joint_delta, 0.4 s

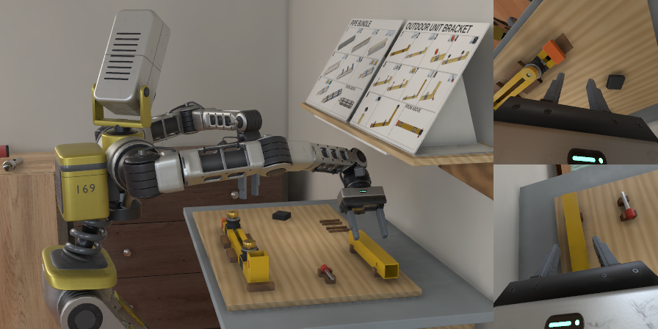R joints 97 9 -123 39 -96 102 124, 588 -296 888, -11 -69 -72, -99 16 0, 62. L joints 96 32 -87 105 -83 95 -166, 411 91 916, -1 0 -100, 86 50 -1, 43. Torso joints 314. Base. Camera -269 -1788 1431, 33 92 -21, 94 -34 -1

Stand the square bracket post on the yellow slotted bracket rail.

R463510494494491469513500 B500500500
